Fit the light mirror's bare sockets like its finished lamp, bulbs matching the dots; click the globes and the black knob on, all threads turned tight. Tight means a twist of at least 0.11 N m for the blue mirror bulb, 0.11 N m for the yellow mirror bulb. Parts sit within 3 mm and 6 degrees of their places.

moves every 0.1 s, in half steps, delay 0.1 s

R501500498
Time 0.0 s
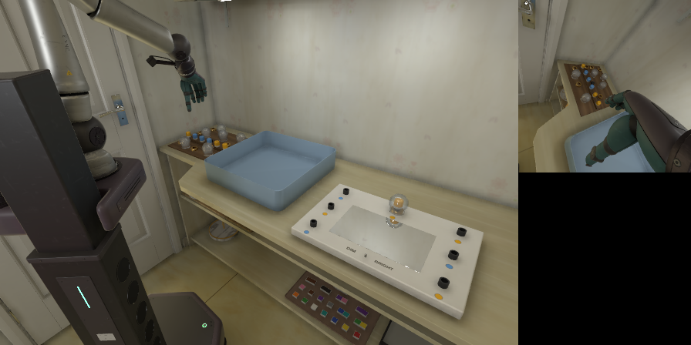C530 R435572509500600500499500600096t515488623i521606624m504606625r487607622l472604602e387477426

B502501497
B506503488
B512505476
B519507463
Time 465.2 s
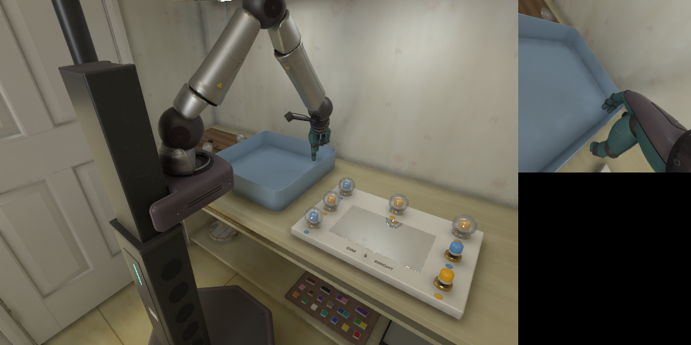C530 R547620492500600500522500598067t515506624i523587625m506587625r490540566l478539559e505497430

R404498616
R406498617
R407498615
R406498617
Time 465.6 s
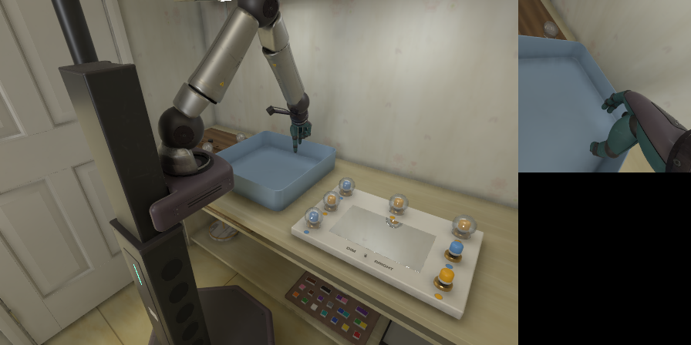C530 R531620513500600500523500597067t515506624i523587625m506587625r490540566l478539559e501497442

R407498618
R407498618
R408498616500502500500
R407496615
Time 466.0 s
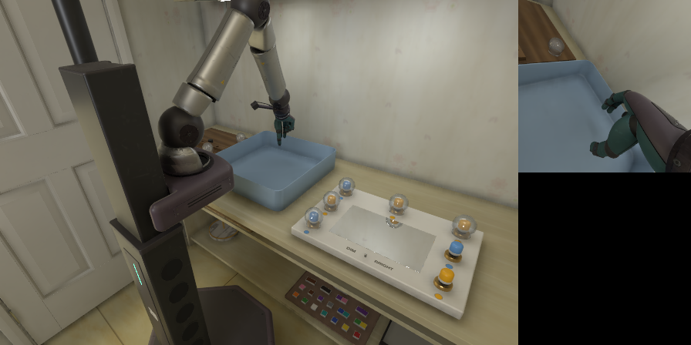C530 R516620532500600500523500597067t515506624i523587625m506587625r490540566l478539559e493498457

R406496617e379512611
R406496617e366520606
R406496617e357530602
R406496617503500499500e350540593
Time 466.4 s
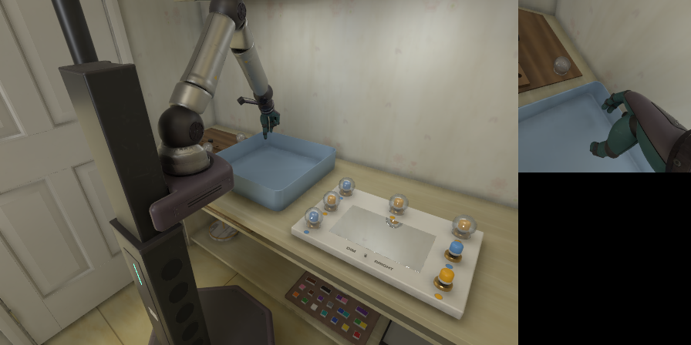C530 R502620551499600499524501597067t515506624i523587625m506587625r490540566l478539559e473501474

R405496619e352552583
R405496619503502499500e356564574
R406500617
R407508615
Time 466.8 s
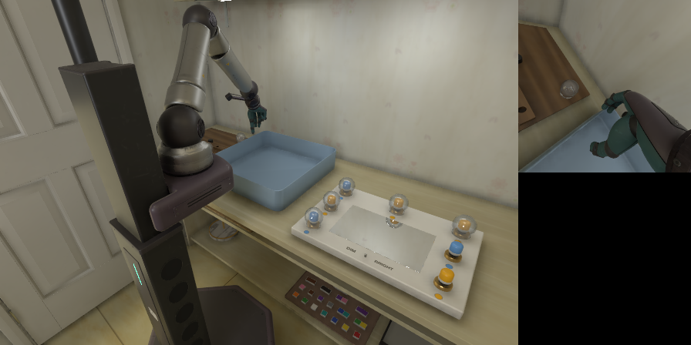C530 R487620570499600500524500597067t515506624i523587625m506587625r490540566l478539559e450510487

R410522610
R416534602
R435546576
R458548548
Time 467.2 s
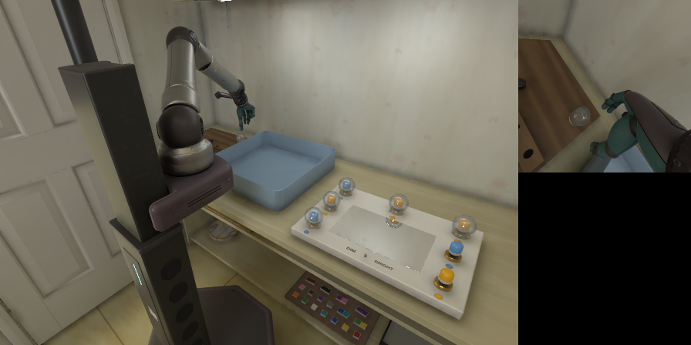C530 R475623586500600500525500597067t515506624i523587625m506587625r490540566l478539559e438521494

R479538521
R493520508
hold
hold
